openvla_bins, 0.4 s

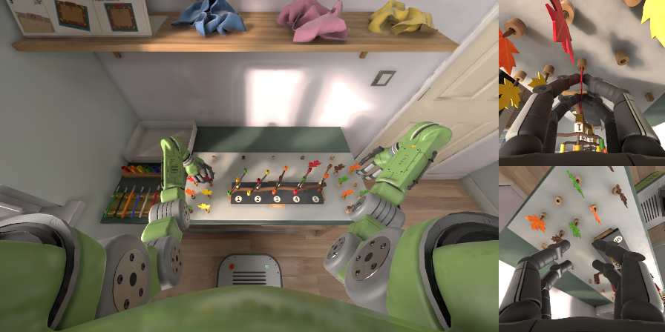R 504 17 733, -17 42 89, -59 68 -44, 34, tips 19 -25 146, 18 25 147, -18 25 146, -18 -25 146. L -213 66 866, 42 58 69, 26 -81 52, 0, tips 18 7 147, 18 -8 147, -18 -8 147, -18 8 147. Base. Head 0 57. Camera 1650, 0 -54 -84

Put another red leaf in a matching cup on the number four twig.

128 128 128 128 128 128 68 128 128 128 128 128 128 128 128 128 128 128 128 138 109 98 128 127 127 0 128 124 126 128 133 126 128 133 126 128 123 126 128 128 128 128 128
